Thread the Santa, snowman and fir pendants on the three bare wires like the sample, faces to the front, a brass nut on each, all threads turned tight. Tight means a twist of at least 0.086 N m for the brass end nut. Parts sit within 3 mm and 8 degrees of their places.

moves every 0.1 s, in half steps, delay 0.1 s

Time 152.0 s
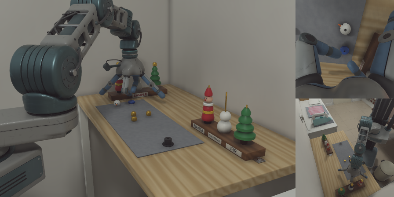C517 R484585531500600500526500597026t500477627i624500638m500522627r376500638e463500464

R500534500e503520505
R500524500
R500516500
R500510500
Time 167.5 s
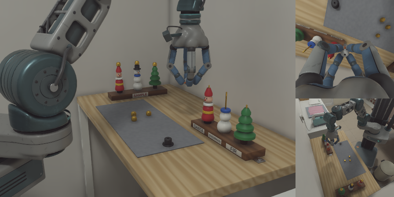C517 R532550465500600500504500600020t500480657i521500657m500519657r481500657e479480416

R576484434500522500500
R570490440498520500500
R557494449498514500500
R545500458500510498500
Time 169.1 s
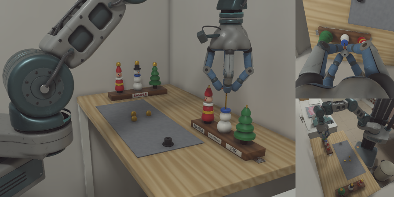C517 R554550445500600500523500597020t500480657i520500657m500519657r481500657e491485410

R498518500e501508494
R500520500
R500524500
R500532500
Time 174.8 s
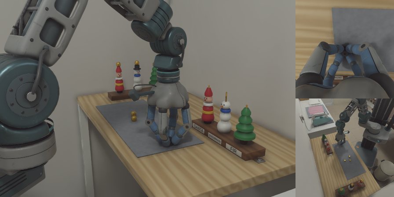C517 R513584437500600500536500593016t500483657i517500657m500519657r482500657e471475398

R539432509
R561426514
R572424517
R579424518e535518516
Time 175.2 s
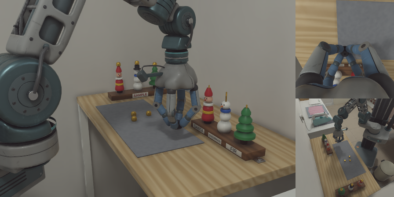C517 R521570439500600500535500593017t500483657i517500657m500519657r482500657e471474397

R583426519
R584432516
R583438519
R576450516
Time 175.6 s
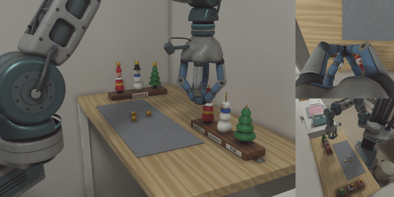C517 R535556442500600500535500593017t500483657i517500657m500519657r482500657e479478402

R565464513
R550484512
R533502508
R517510504
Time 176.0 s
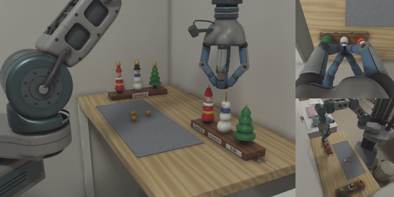C517 R551547445500600500535500593017t500483657i517500657m500519657r482500657e489484409

hold
R500502502
hold
hold
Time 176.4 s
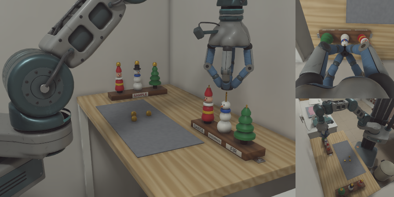C517 R553548445500600500536500593017t500483657i517500657m500519657r482500657e490485410

R500506498
R498510499
R498512499
R500512500
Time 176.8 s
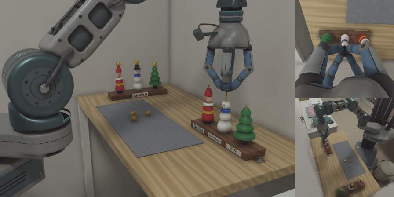C517 R553549445500600500536500593017t500483657i517500657m500519657r482500657e490485410

R500516500
R500520500
R500520500
R500520500
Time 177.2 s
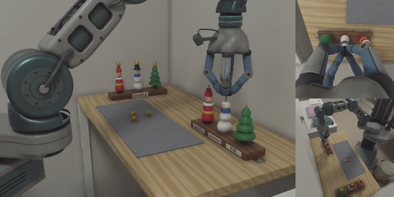C517 R553553445500600500535500593017t500483657i517500657m500519657r482500657e490485410

R500520498
R500516500t500503499i495500497m500494497r505500498
Rt500501499i498500499m500498499r502500499
Rt500499500i501500500m500501500r499500500
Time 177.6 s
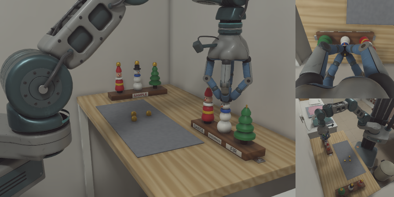C517 R553557445500600500536500593017t500483657i518500657m500519657r482500657e491486409

R500500500t500497500i503500500m500503500r497500500
Rt500496500i504500500m500504500r496500500
hold
Rt500497500i503500500r499500500
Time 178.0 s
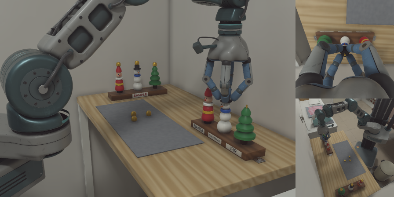C517 R553557445500600500536500593022t500480657i520500657m500521657r479500657e491486409

Rr499500500
hold
hold
R498480500t500499500
R495458503500498500500t500498500i501500500m500501500r498500500
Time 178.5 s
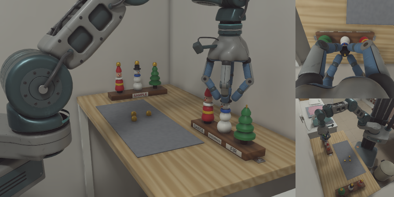C517 R553557445500600500536500593027t500477657i523500657m500523657r477500657e491486409

R478444520500492500500
R458446539500484500500i501500500
R438468558500474500500e466484514
R424496568500470500500e465488517
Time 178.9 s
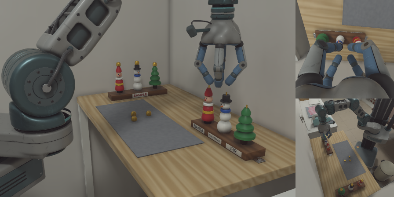C517 R547546451500600500528500596030t500475657i524500657m500524657r476500657e487483411

R421518571500466500500
R423530570500464500500
R426536568500464502500
R429540565500464502500
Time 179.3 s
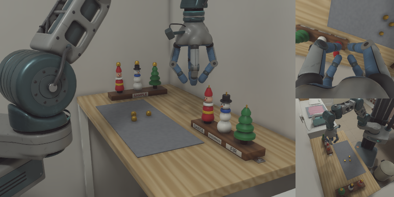C517 R533549464501600500506500600030t500475657i524500657m500524657r475500657e480480415

R431544564500462500500
R431548562500462500500
R431554562500464500500
R433558562500464502500e486522536
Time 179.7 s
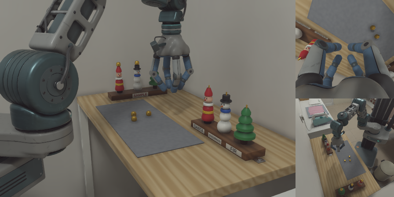C517 R517560479500600500476500597030t500475657i524500657m500524657r475500657e475480422

R436558559500468500500
R444556549500474500500
R455552542502480500500
R466546531502484501500
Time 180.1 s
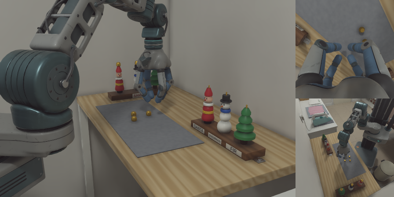C517 R504572491500600499455501590030t500475657i524500657m500524657r475500657e472485430

R478536518
R488526511500496500500
R497514505
hold
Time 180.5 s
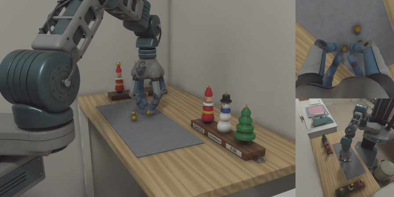C517 R500579495500600500450500587030t500475657i524500657m500524657r475500657e471487435

hold
hold
hold
R498514500
R498530500
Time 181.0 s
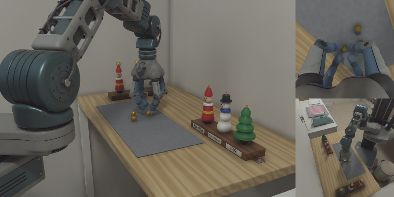C517 R500579495500600500450500587030t500475657i524500657m500524657r475500657e471488435

R498532500
R500524500
R500512498
hold
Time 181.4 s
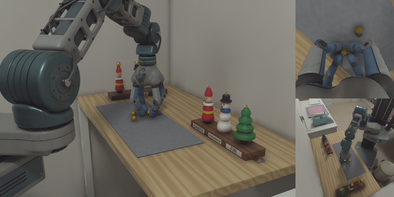C517 R500585495500600500450500587030t500475657i524500657m500524657r475500657e471490436

hold
Rt500504500i496500500m500496500r504500500
hold
Rt500504500i496500500m500496500
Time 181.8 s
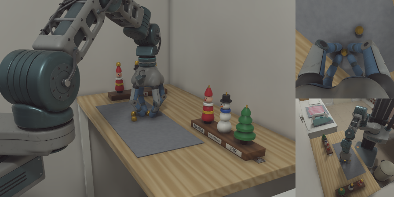C517 R500585495500600500450500587027t500477657i523500657m500523657r477500657e471490436

Rt500504500i495500500m500496500r504500500
Rt500504500m500496500
Rt500504500i495500500m500496500r504500500
Rt500505500i495500500m500496500r504500500
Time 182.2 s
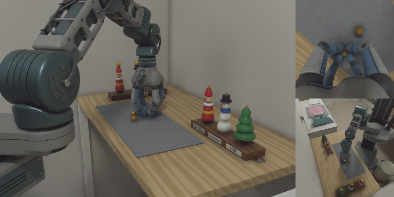C517 R500585495500600500450500587017t500482657i518500657m500518657r481500657e471490436

Rt500499500i495500500m500501500r499500500
Rt500502499i496500498m500496498r503500499
Rt500505497i493500496m500491496r508500496
R500500502
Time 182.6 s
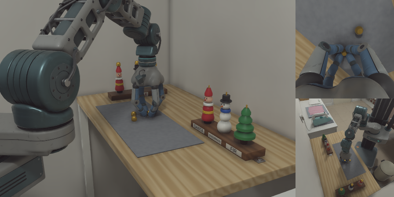C517 R500585495500600500450500587016t500482658i516500658m500518657r481500658e471490436

R502482500m500493497
R505460495
R523444478500494500500
R544440460500486500500
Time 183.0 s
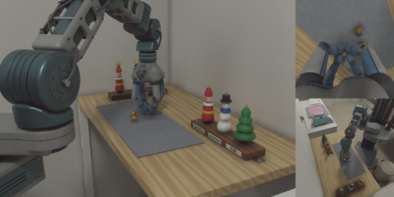C517 R501580494500600500450500586015t500483657i516500657m500517657r482500657e471488435

R561438446500476500500
R566438441500470500500
R567442438500466500500e519490452
R567446438498464500500e521498458
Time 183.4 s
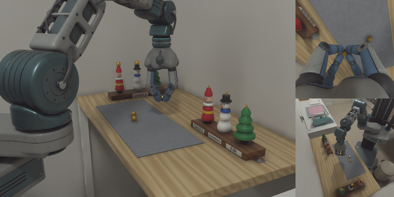C517 R513567483500600500435500576015t500483657i516500657m500517657r482500657e474483426

R565448439498462500500
R564452443500462500500
R566454443500464500500
R568456440500464500500
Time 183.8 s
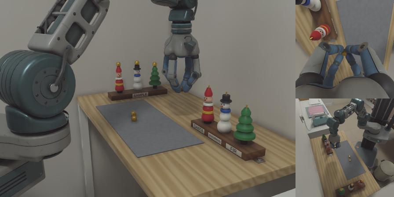C517 R527556470500600500417500555015t500483657i516500657m500517657r482500657e478482418

R569458438500464498500
R571462435500464498500
R571468435500466500500
R568476440500470500500
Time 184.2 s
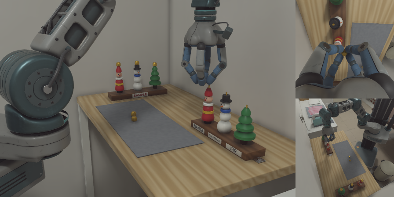C517 R541548456500600500405500532015t500483657i516500657m500517657r482500657e483482412

R557492449500478500500t500504498m499493496
R544506460500486500500m499493496
R527518477498492499500m499493496
R512520491m499493497
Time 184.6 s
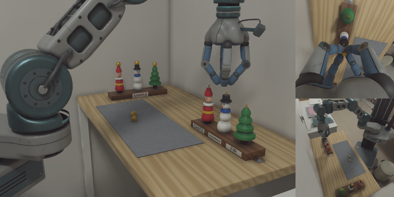C517 R552547446500600500402499518015t500483657i516500657m500517657r482500657e490485409

R501514498m499493497
R500506498500500500500m499493497
Rm498493497
Rm498493497r508500496
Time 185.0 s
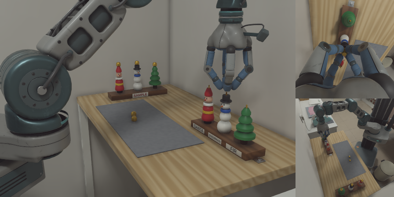C517 R553549445500600500401500516015t500483657i516500657m500517657r482500657e491487409

Ri495500497m498493497
Rm498493497
R500504502m498493497
R502508501m498493497
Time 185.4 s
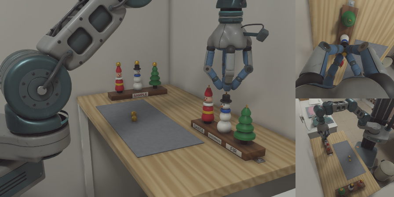C517 R553549445500600500401500517015t500483657i516500657m500517657r482500657e491487409

R500512502m498493497
R500512500m498493497
R500514498m498493497
R500512500500524500500m498493497
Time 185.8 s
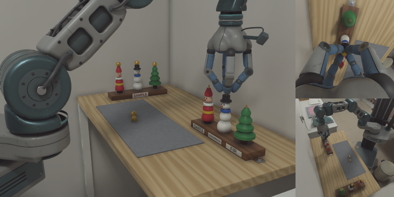C517 R553551445500600500401500517015t500483657i516500657m500517657r482500657e491487409

R500506502500566500500m498493497
R500502502502598500500m498493497
R500502502500610500500m498493497
R500502502500612500500m499493497e499498502
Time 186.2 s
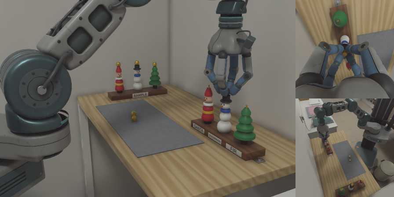C517 R553553445500600500422500562015t500483657i516500657m500517657r483500656e491487409

R500502502500612500500m499493497
R500502502500610500500m499494497
R500502502500610500500m499493497
R500502502500610500500m499494497
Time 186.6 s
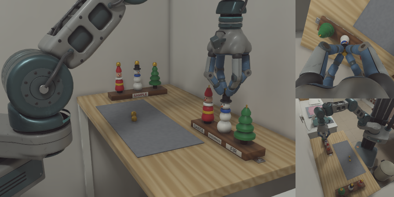C517 R553553445500600500491500600014t500483657i517500657m500516657r483500656e491485410

R500502500500610500500m499494497e500498502
R500502502500610500500m499494497
R500502500500610500500m499494497r506500497
R500502500500612500500m499494497
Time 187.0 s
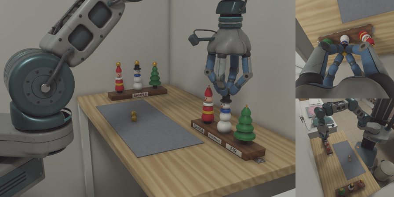C517 R553553445500600500557500582015t500483657i516500657m500517657r483500656e490484411

R500500500500612500500m499494497
R500500500500610500500m499493497r507500497
R500502500500610500500m499493497
R500502500502610500500m499493497e498496499
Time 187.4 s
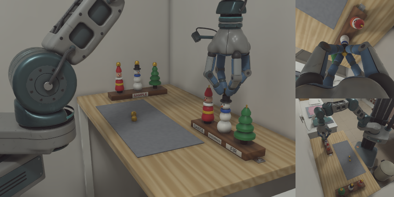C517 R553553445500600500599500515015t500483657i516500657m500517657r483500656e489483412

R500500500502610500500m499493497
R500500500500610500500m499493497
R500502500500612500500m499493497
R500500500500612500500m499493497
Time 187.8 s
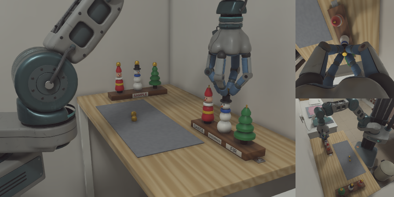C517 R553553445500600500573500432015t500483657i516500657m500517657r483500656e489482413

R500500500500610500500m499493497e499498504
R498502500500610500500m499493497
R498500500500610500500m499493497
R499500502500612500500m499493497
